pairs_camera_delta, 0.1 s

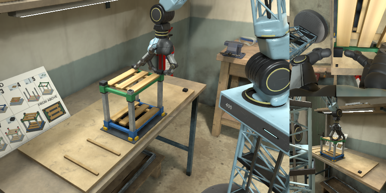R 76 -113 1181, 0 88 47, -83 -26 50, 36, tips 0 -31 157, 30 125 156, 0 29 160, -30 125 156. Base. Camera 718, -2 -88 -47

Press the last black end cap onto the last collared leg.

position x=+0 y=-3 z=-2 grip=-1 thumb thumb_x=+0 thumb_y=+0 thumb_z=+0 index index_x=+0 index_y=+0 index_z=+0 middle middle_x=+0 middle_y=+0 middle_z=+0 ring ring_x=+0 ring_y=+0 ring_z=-1 | base forward=+0 left=+0 turn_left=+0.0
